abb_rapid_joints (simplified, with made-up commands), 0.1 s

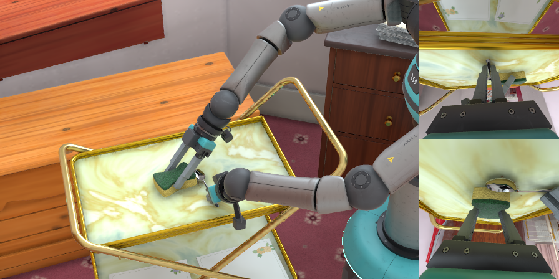R joints 74 22 -109 59 -118 23 -140, 629 -79 630, 62 26 -74, -37 93 2, 45. L joints 58 20 -72 55 95 -49 -56, 538 -7 623, 19 -62 -76, 96 29 0, 7. Torso joints 70. Camera 656 1168 1847, -7 -75 -66, -99 13 -3
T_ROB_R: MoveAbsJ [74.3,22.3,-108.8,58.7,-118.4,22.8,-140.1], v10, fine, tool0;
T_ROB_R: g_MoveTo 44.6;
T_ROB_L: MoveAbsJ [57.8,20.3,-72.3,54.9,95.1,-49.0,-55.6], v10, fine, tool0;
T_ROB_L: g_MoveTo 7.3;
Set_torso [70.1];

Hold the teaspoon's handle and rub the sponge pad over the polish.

T_ROB_R: MoveAbsJ [74.2,22.3,-108.8,59.1,-119.2,23.3,-139.2], v40, fine, tool0;
T_ROB_R: g_MoveTo 42.3;
T_ROB_L: MoveAbsJ [57.8,20.1,-72.3,54.6,95.1,-49.1,-55.7], v20, fine, tool0;
T_ROB_L: g_MoveTo 0.0;
